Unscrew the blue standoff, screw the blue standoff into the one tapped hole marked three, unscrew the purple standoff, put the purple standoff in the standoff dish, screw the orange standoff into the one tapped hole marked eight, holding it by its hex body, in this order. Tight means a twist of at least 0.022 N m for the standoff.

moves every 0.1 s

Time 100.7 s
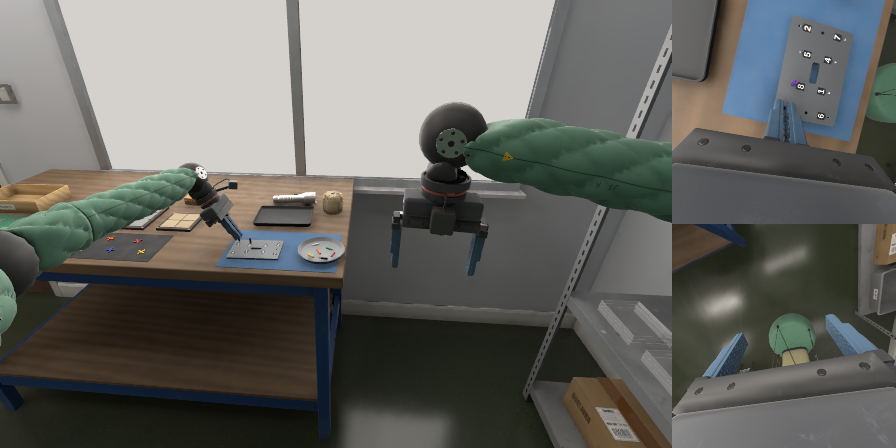C529 R539585366500600500598500482110e653547315 L425634474550586493487499401004e370576354

L502498498501545500500
L502498497500529500500
L502498497500511501500
L499498497501502501500
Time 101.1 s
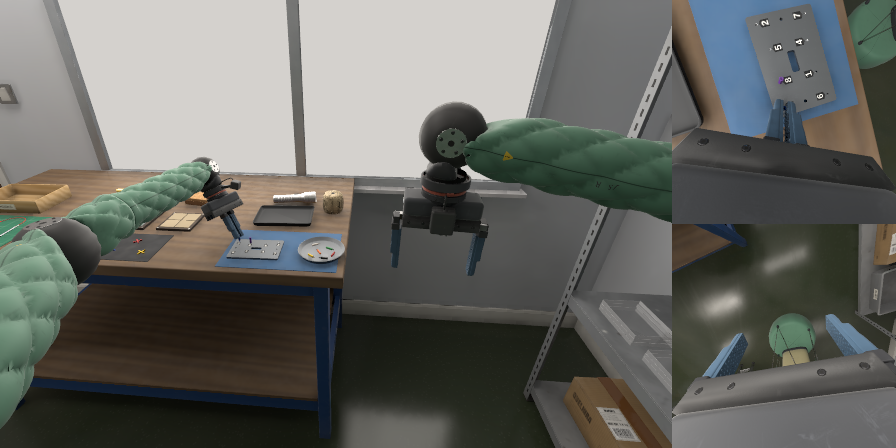C529 R539585365500600500598500481110e652547314 L424634474543586473446500416004e385575361

L501498497
L502498498
L501498498
L501498498500500500510
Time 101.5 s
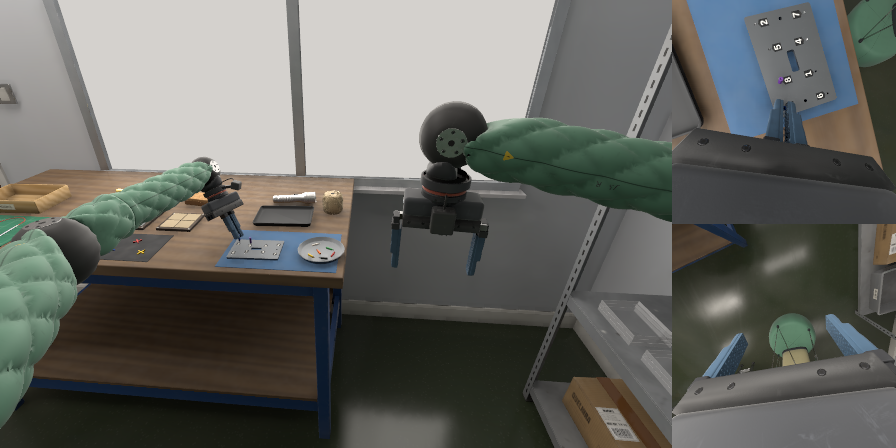C529 R539584365500600500598500482110e653547315 L425634474542586473446500416004e386575362

L501498498500500500509
Le520499509
hold
L500497499500496500500
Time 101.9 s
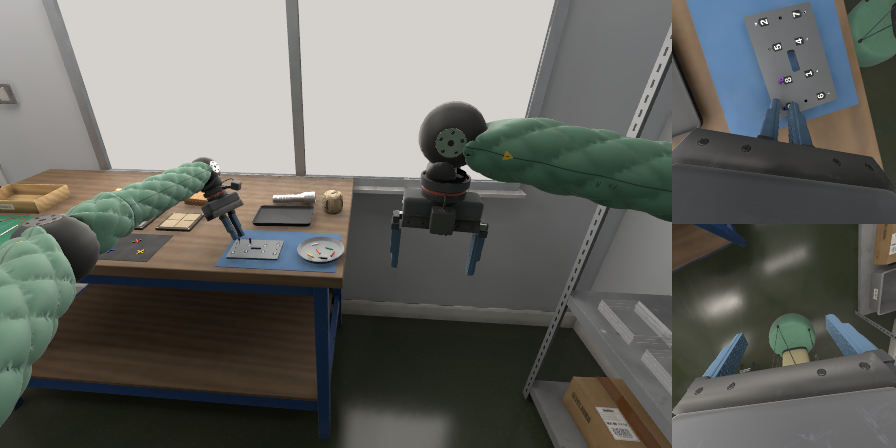C529 R539584365500600500598500482110e653547314 L425634474542586473446500416013e385574362

L501498499500480500500e490502495
L500498499501462501500
L498497499501453501500
R500498498 L501497499501452499500e461501477
